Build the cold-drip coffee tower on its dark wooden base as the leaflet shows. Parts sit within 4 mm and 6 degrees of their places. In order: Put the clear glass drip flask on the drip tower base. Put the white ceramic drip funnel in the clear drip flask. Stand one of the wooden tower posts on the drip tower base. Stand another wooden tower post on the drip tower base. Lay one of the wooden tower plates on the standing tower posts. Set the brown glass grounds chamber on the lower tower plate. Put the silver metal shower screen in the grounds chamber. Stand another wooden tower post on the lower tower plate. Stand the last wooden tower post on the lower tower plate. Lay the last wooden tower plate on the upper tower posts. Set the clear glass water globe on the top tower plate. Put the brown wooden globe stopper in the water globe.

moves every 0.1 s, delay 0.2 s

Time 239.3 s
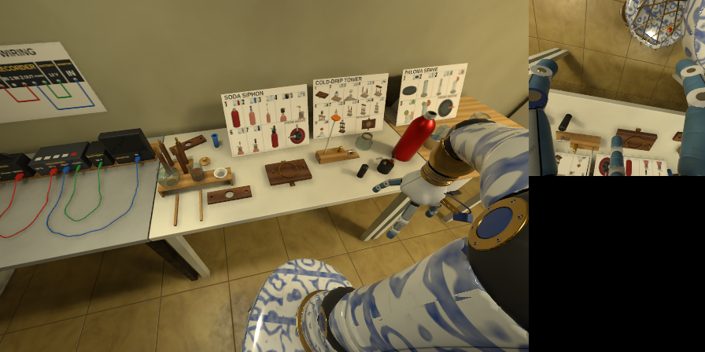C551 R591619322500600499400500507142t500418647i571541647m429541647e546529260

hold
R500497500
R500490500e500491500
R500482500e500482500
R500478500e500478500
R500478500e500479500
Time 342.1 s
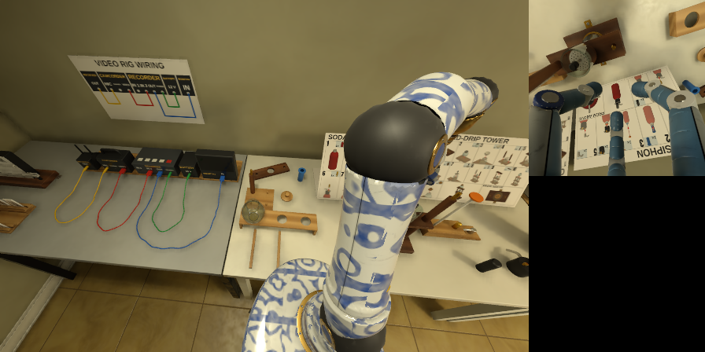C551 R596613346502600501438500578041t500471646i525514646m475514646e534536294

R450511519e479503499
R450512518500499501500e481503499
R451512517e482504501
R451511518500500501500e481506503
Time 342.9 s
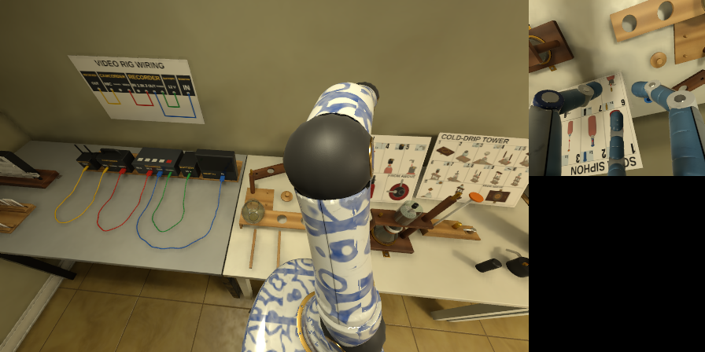C551 R552623362501600500438500578041t500471646i525514646m475514646e516539291

R451512518e479513508
R450511518e479514508
R450511519e480515509
R451511518e481517510
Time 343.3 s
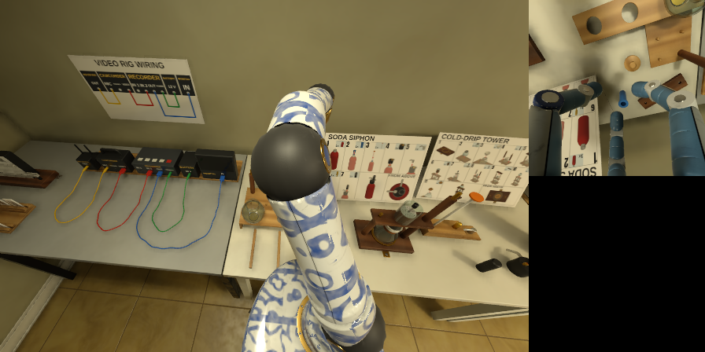C551 R530628369501600500437501578041t500471646i525514646m475514646e506544294

R451512518e482519510
R451511519e483520511
R451511519e483521513
R453513518e485523514
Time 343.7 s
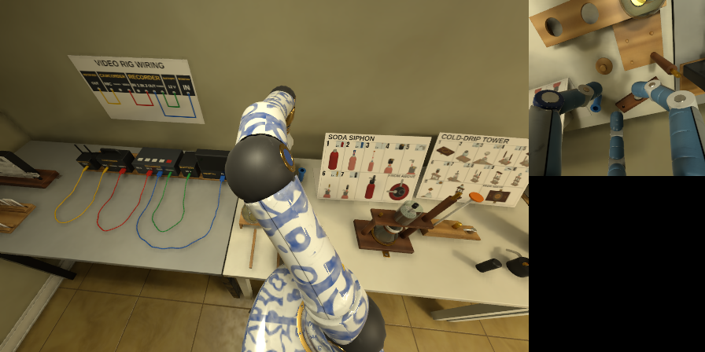C551 R507633377501600500437501578041t500471646i525514646m475514646e497552298

R458515516500499502500e487523513
R473518511
R488519506501500501500
R496511502
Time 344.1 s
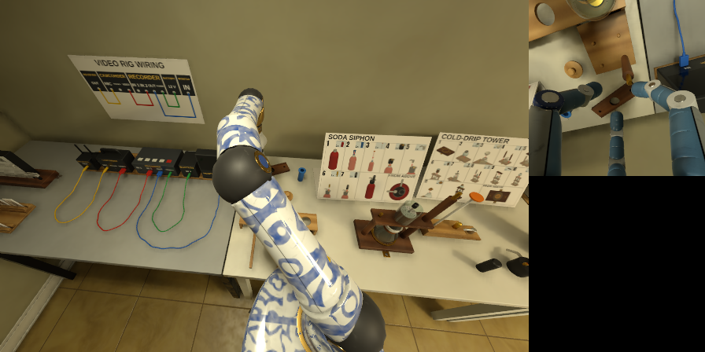C551 R487639384501600499437501577041t500471646i525514646m475514646e490563304

hold
hold
hold
hold
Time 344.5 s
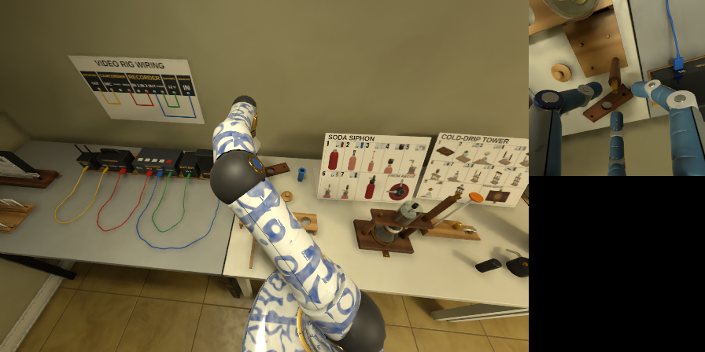C551 R483645385500600500437500577041t500471646i525514646m475514646e488566305

hold
R502508500
R504517500
R503520500
R501519500
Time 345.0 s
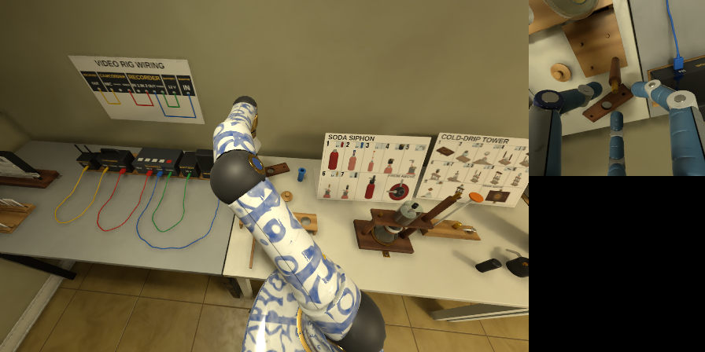C551 R483646385500600500437500577041t500471646i525514646m475514646e488566306

R500519500
R500519500
R501517500
R501514500
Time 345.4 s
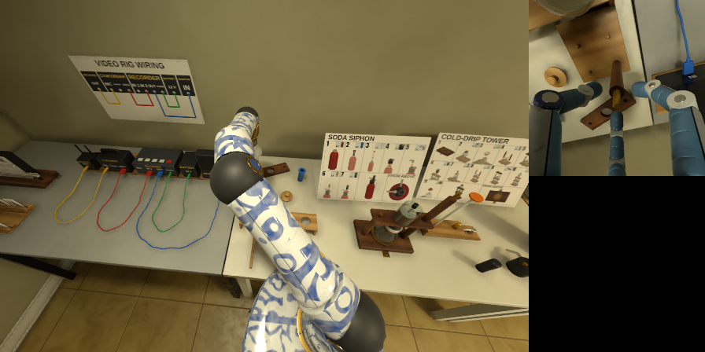C551 R484655385500600500436500577041t500471646i525514646m475514646e487569307

R500508500
hold
hold
hold
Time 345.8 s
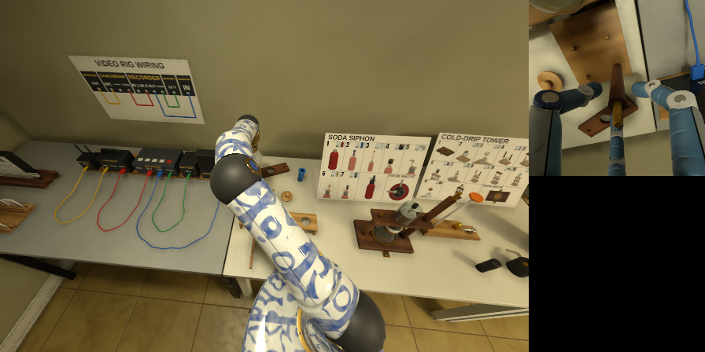C551 R484661385500600500437500577041t500471646i525514646m475514646e486571308

hold
Rt500502500i498499500m502499500
Rt500507500i493496500m507496500
Rt500511500i490494500m510495500
Rt500511500i490494500m510494500
Rt500503499i496497498m504498498
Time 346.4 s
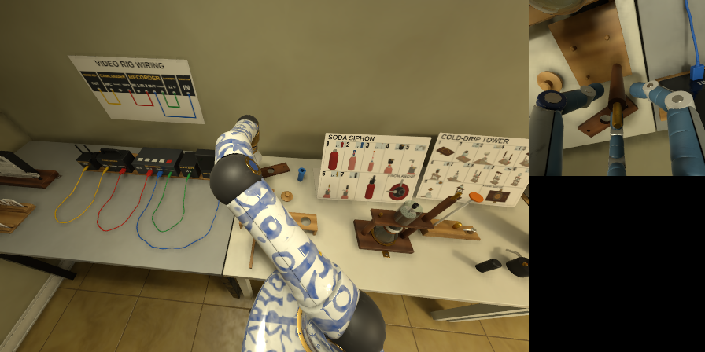C551 R484661385500600500437500577033t500476646i521512647m478512646e486571308

Rt500510496i486492493m513492493
Rt500517491i478488486m522488486
Rt500521489i474486483m526485483
Rt500521489i475486483
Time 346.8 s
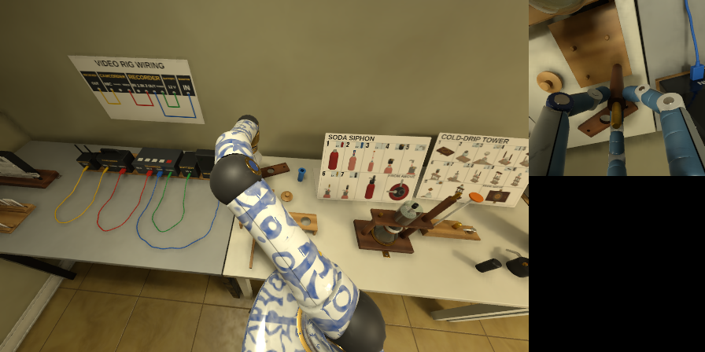C551 R484661385500600500437500577017t500483645i514508645m485508645e486571308

Rm525485483
hold
hold
R500490500e499499497
R500480500t500519489m524485484
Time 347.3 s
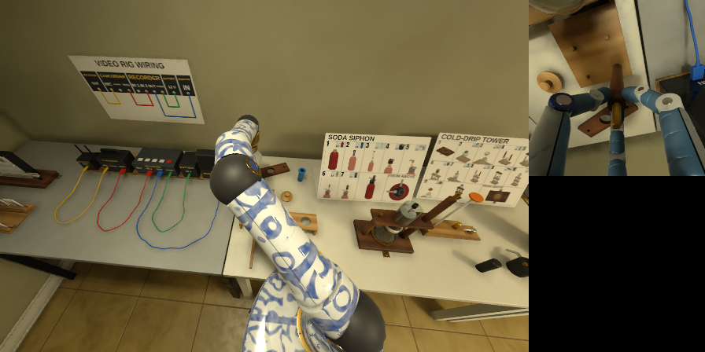C551 R484661385500600500437500577015t500484645i513507645m486508645e486571308

R501475499
R505473498i476487484
R519474492
R534476486e511476487
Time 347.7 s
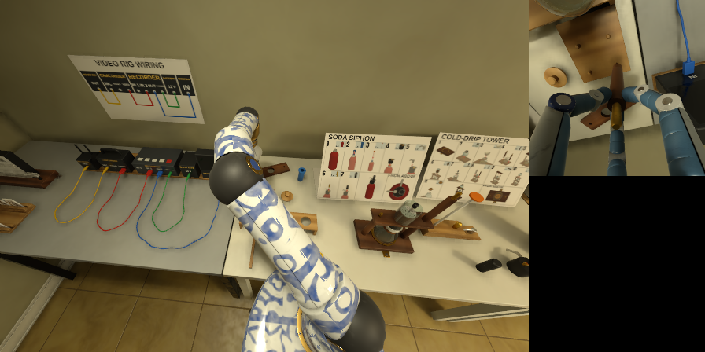C551 R484652385500600500436500577015t500484645i513507645m486508645e487568307

R543479482e513475486
R546483480e515476486
R547484480e517477487
R547484480e519479488
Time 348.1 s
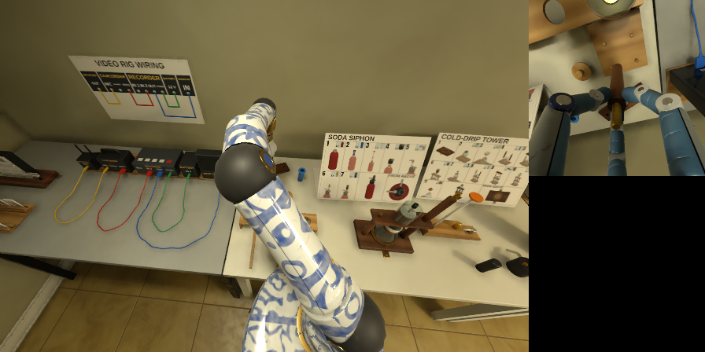C551 R499642379499600501436499577015t500484645i513508645m486508645e492558301

R547484480e519480488
R548484480499501499500i477487485m523485484e520482489
R548483480e521483489
R548483480e521484490
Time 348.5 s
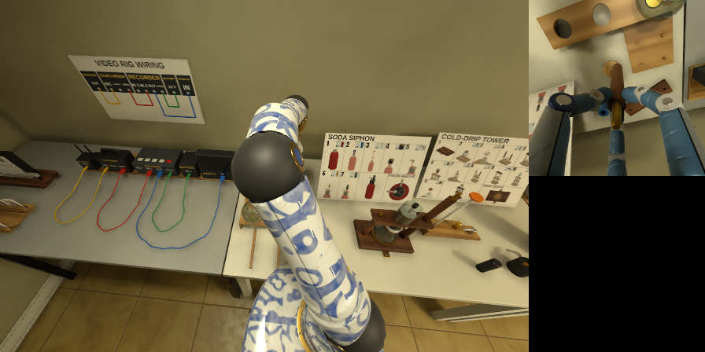C551 R520635371499600501437499577015t500484645i513508645m486508645e500548296

R547484479e521485490
R547484480e521487490
R548484480e521489491
R548484480e521490492
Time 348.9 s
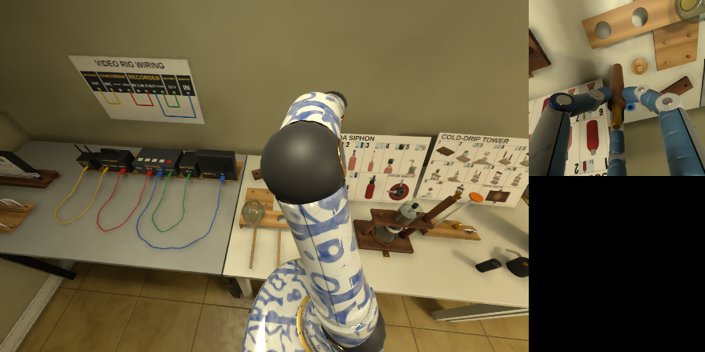C551 R541628362499600501437499578015t500484645i513508645m486508645e510541291

R547483480e521491493
R547483480e520493494
R547484480e519494495
R548484480499501499500e518496497
